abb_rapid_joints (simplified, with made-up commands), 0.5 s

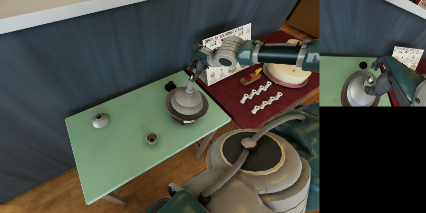R joints 58 109 -81 113 61 -32 72, 406 -504 314, 20 23 -95, 76 -65 0, 57, tips 15 11 124, 24 83 126, 7 83 125, -10 40 66, -21 39 59. Torso joints 813. Base. Head -41 54. Camera 105 -54 785, 45 -38 -81, -65 -76 0
MoveAbsJ [58.3,108.8,-81.0,113.3,61.1,-32.0,72.0], v10, fine, tool0;
g_MoveTo 57.4;
Set_thumb [14.8,10.7,124.5];
Set_index [23.7,83.3,125.8];
Set_middle [6.5,82.9,125.3];
Set_ring [-9.9,40.3,65.8];
Set_little [-21.1,39.2,59.2];
Set_torso [812.8];
Set_base [0.0,0.0,0.0];
Set_head [-40.9,53.9];

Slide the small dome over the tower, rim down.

MoveAbsJ [58.5,94.6,-79.1,116.6,45.5,-44.5,88.4], v300, fine, tool0;
g_MoveTo 49.9;
Set_thumb [15.1,14.2,124.4];
Set_index [23.8,80.3,125.7];
Set_middle [6.5,80.0,125.4];
Set_ring [-9.9,40.3,65.2];
Set_little [-21.1,39.2,60.1];
Set_base [0.0,-0.1,0.0];
